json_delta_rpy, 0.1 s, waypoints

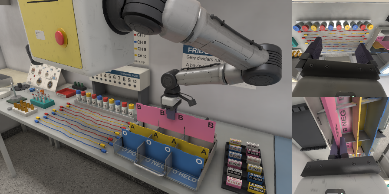R 311 -157 171, 0 -3 -100, -100 -9 0, 4. L 393 369 310, 6 -6 -100, -6 -100 5, 94. Base. Camera -354 -528 609, 72 56 -41, 61 -79 -1

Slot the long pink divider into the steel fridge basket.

{"right": {"position": {"x": 0.7, "y": 0.1, "z": -23.7}, "grip": 0.00}, "left": {"position": {"x": 0.2, "y": 0.1, "z": -0.3}}, "base": {"forward": 0.0, "left": -0.2, "turn_left": 0.0}}
